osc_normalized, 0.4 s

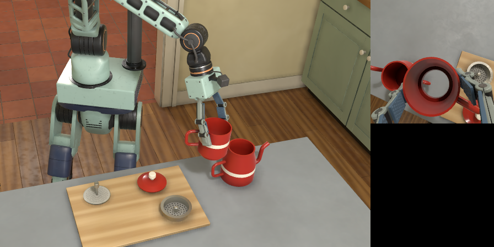R 377 443 214, 21 31 -93, 87 -49 4, 87. Camera 1542 387 1094, -80 -2 -59, -8 99 7

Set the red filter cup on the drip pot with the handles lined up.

[-0.058, 0.063, -0.007, -0.023, 0.000, 0.305, -0.12]
